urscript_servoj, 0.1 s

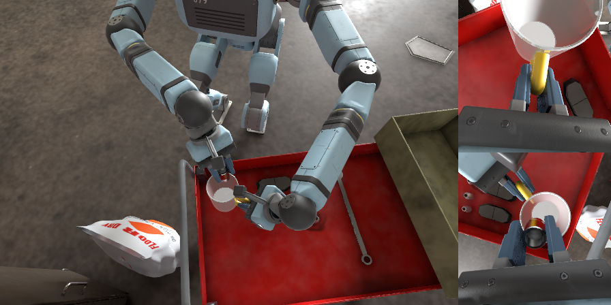R joints 93 -13 -79 44 81 -68 8, 749 213 955, 34 40 -85, 76 -65 -1, 28. L joints 86 32 -87 48 128 -85 -87, 784 287 858, -12 -65 -75, -98 19 -1, 14. Torso joints 105. Camera 963 326 1511, -43 -18 -89, -30 95 -5
servoj([1.6177, -0.2214, -1.3865, 0.7632, 1.4124, -1.1790, 0.1334]) # right
rq_move(180) # right
servoj([1.5041, 0.5609, -1.5171, 0.8434, 2.2398, -1.4889, -1.5243]) # left
rq_move(218) # left
set_torso([0.105])

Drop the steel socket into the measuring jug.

servoj([1.6018, -0.2341, -1.4064, 0.7124, 1.4281, -1.1373, 0.0799]) # right
rq_move(255) # right
servoj([1.5023, 0.5654, -1.5126, 0.8584, 2.2441, -1.4969, -1.5230]) # left
rq_move(255) # left
